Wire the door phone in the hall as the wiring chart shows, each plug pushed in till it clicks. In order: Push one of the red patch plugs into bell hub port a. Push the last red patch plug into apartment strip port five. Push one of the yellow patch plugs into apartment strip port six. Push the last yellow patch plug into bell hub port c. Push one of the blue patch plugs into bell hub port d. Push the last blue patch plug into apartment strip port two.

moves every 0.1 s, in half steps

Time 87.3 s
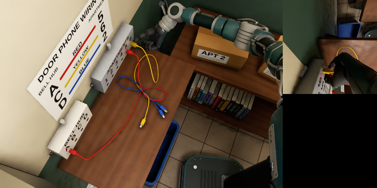C567 R492755423409502458508599489015t515526624i515568625m507544574r490540566l479539559e595704393

R518494504
R535490509502500501500
R552474515508498502500e550476514
R559460511516496503500e565468519
R554446495530492504500
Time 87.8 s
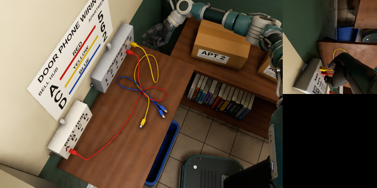C567 R502750426410505457507600497015t515526624i515568625m507544574r490540566l479539559e605700396

R540446469540488505500
R524450447544482506500
R513460435544478506500
R505470428544474508500
R502478425544472508500
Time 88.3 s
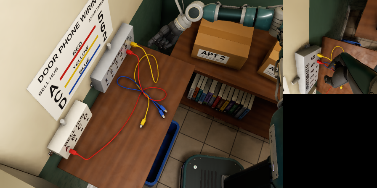C567 R506740411418519445497593536015t515526624i515568625m507544574r490540566l479539559e622691398

R498486422544470508500
R496490421544470508500
R495498420541468509500
R495502420539466509500
R492506422537464508500e491492508
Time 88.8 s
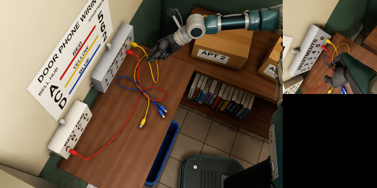C567 R506740391434536434476573564015t515526624i515568625m507544574r490540566l479539559e625687399

R490508421537464510500e487494508
R490514423536464512500
R491516424536464512500
R491520424536464512500
R491524424534462513500
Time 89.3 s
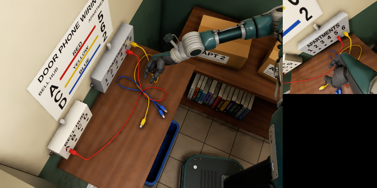C567 R504745372452552430448548571015t515526624i515568625m507544574r490540566l479539559e621690399

R491528425533462515500
R490530427533462515500
R490536427530462516500
R490540429530462516500
R491546432530462518500
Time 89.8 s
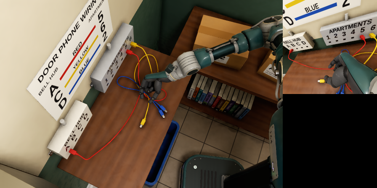C567 R501754354468566432420520557015t515526624i515568625m507544574r490540566l479539559e615699395

R490552434528462518500
R492558441524466516500
R493560449520472515500
R495554463513482511500
R498544474506490506500
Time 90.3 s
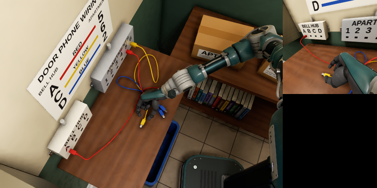C567 R499769341475574437407501537015t515526624i515568625m507544574r490540566l479539559e608707390

R501528485503496503500
R502516494
R501506498
hold
hold
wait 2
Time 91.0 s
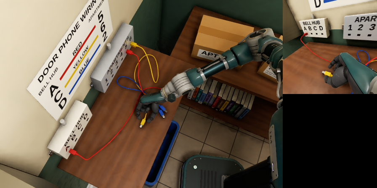C567 R499772340475574438407500536015t515526624i515568625m507544574r490540566l479539559e606709388

R503506499500506500500
R502514501500510500500
R502522501500508500500
R500524500
R500522500
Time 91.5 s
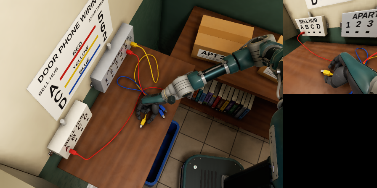C567 R499776341473574439409500541015t515526624i515568625m507544574r490540566l479539559e608713384

R501516498
hold
hold
hold
Rt500505500i500496500
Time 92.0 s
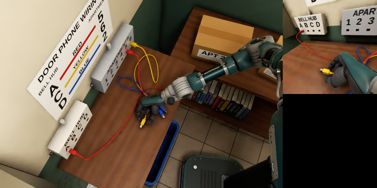C567 R499779341473574439409500541014t515526624i515568625m507544574r490540566l479539559e608713384

hold
Rt500505500i500496500
Rt500504500i500495500
Rt500504500
Rt500504500i500495500
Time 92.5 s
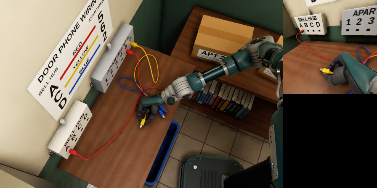C567 R499779341473574439409500541004t515533625i515561625m507544574r490540566l479539559e608713383

Rt500504500i501495500
Rt500501500i500498500
Rt501510497i502490497m500500499r500501499l500500499
Rt502518494i503482494m500500497r500500497l500500497
Rt502522492i504478491
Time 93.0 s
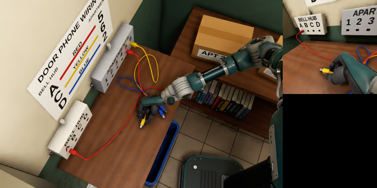C567 R499779341473574439409500541001t515535624i516559626m507544572r490540564l479539558e608713384

Rm500500497r500500497
Rm500500497r500500497l501501498
Rm500500497l501501498
Rm500500497r500500497l501501498
Rm500500497r500500497l500500498
hold
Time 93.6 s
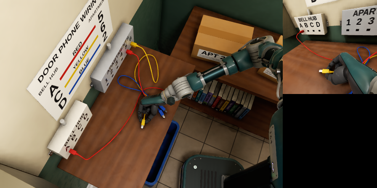C567 R499778341473574439409500541001t514535624i519558626m507544567r490540559l479540554e608713384

Rm500500497r500501497l500500498
R501492496
R500476494498500499500
R497460484490502497500t503521492m500501498r499501499l500501499
R494452475477506493500
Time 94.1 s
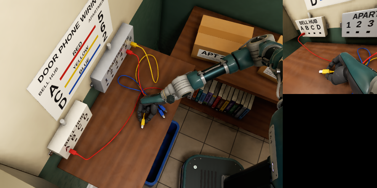C567 R499773339473572436409503542000t513536624i519558626m507544563r490541557l479541552e608713384

R487454468466510489500
R483464469458512486500r500502499l500501499
R482472473455514483500e468486519
R480476477454516479500e467486517
R480478479455518477500
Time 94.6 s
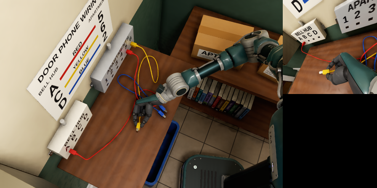C567 R493764332472548417418533546000t512536624i520558626m507545563r490543556l478542551e602710387

R478480476457518477500
R478482476457520477500
R477484480459522476500
R476484484462524475500
R477484482462524475500
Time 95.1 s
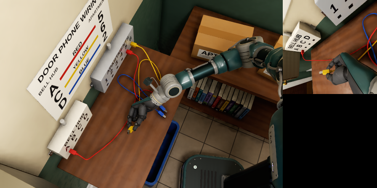C567 R487759327462523410437565543000t512536624i520558626m507545563r490543556l478542551e598714384

R475486481462526475500
R474488483464528475500
R472488482466530476500
R472490482468530477500
R470490482468532477500
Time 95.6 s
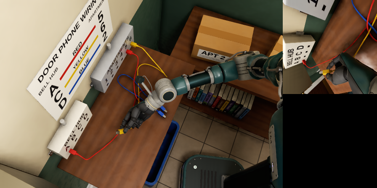C567 R479756323443505418464588531000t512536624i520558626m507545563r490543556l478542551e596722374

R468492483470534477500
R464492482471536478500
R462494481471536480500
R458494482471538480500
R453496482472540482500
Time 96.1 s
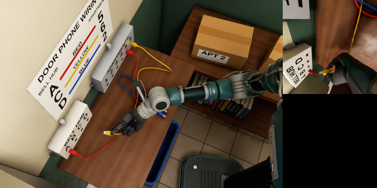C567 R467754320420499440489599513000t511536624i520558626m507545563r490543556l478542551e591730357

R447498483476540484500e459522419
R440502483479536487500
R441502489484528491500
R449504496492516493500
R463502503497508497500
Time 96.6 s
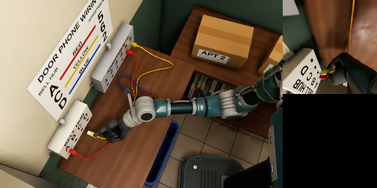C567 R453755318408500461500600501000t511536624i520558626m507545563r490543556l478542551e580733340

R479498506
R491498501
hold
R501498496500500500500
hold
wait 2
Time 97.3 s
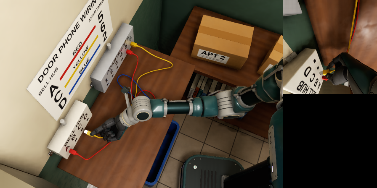C567 R451755319408500461500600500000t511536624i520558626m507545563r490543556l478542551e577732339

R501500498496500499500
R501500498493500496500
R500500500488500492500
R500498500483500488500
R500498500480502485500
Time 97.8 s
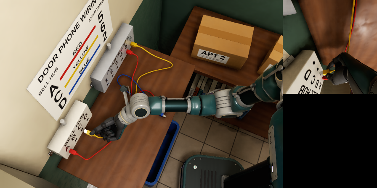C567 R450756320408502462507599490000t511536624i520558626m507545563r490543556l478542551e575732339

R500500500478502484500
R501500498476500484500
R500500500476500484500e481490513
R500500500478500484500
R500500500479502487500
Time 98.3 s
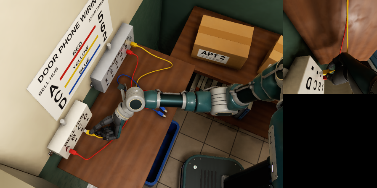C567 R450756320408508462520593470000t511536624i520558626m507545563r490543556l478542551e571730341

R498498499484500491500
R501498498491500495500
R503498499497500497500
hold
hold
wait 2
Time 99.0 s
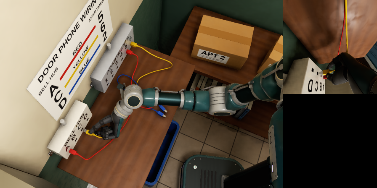C567 R450756320408509462524590464000t511536624i520558626m507545563r490543556l478542551e569730341

hold
hold
R501500498
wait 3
R498500499496500501500
R496500501493500502500
R494500500
R496498499
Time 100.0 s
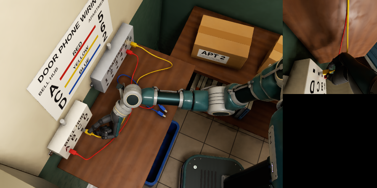C567 R448757321408507461523589461000t511536624i520558626m507545563r490543556l478542551e568729341

R496498501
R493498502
R491498503
R491496503
R490494505
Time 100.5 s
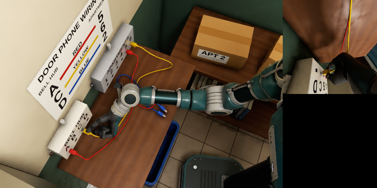C567 R447757322408507461523589461000t510537624i520558626m507545563r490543556l478542551e566728341

R490494505
R491494503
hold
hold
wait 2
R493496502t507524490i501475488
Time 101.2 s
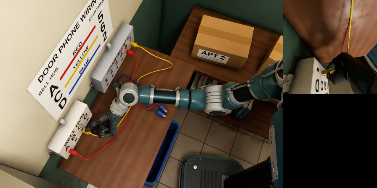C567 R446756322408508461524589461000t510537623i519558626m507545563r490543556l478542551e565728342

R492494504t507525489i501473487
R491492503
R488492504t509525490
R486492504499502497500
R485490506497502495500
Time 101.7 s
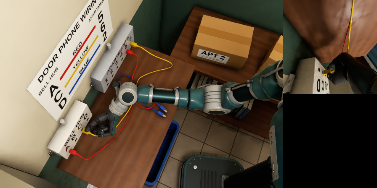C567 R445756323408509461525589461000t508538623i517559626m507545563r490543556l478542551e564727342

R483490507499498502500
R483492507503496509500
R483492507506500513500
R484492505505508510500
R487492502501510503500
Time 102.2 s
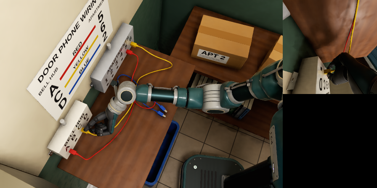C567 R444756323408507460523590463000t508540623i517560626m507545563r490543556l478542551e563727342

R487490502497510497500
R486490504499502497500
R485490506499498502500
R485490506501498504500
R485492506501500504500
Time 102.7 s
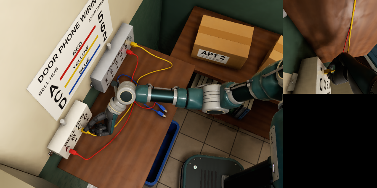C567 R444756323408508461524589461000t508540622i517560626m507545563r490543556l478542551e562727342

hold
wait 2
R491492501
R496494499
R501494498
R506496496
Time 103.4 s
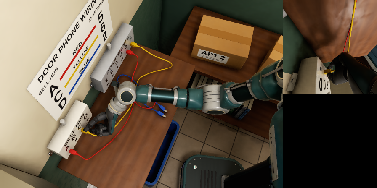C567 R444756323408508461524589461000t508539623i517560626m507545563r490543556l478542551e563727342

R506496496
R506496496
hold
R505496497
hold
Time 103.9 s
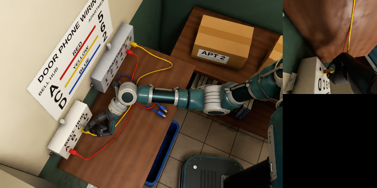C567 R444756323408507462523589461000t510539623i518560626m507545563r490543556l478542551e564728341

hold
Rt507522491i502474488m500500501r500500501l500500501
Rt506509497i500487495m500499505r500499502l501498502
Rt505493500i498501498m500499509r500499505l501497507
Rt505488501i498507499m499501508r500498505l501498507
Rt505487501i498508499m499500506r500499504l500499506
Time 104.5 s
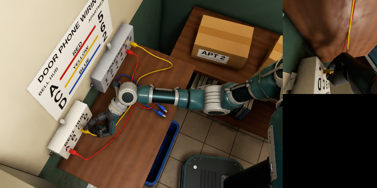C567 R444756323408507462523589461005t513533623i517562625m507544570r490542560l479539556e565728341

Ri498507500m500500502
Rt500497500m500500502r500500502
Ri499500500m500500502r500500502
Rm500499502r500500502
Rt500501500m500499502r500500502
Rm500500501
Rm500501500
Rm500500499r500499501
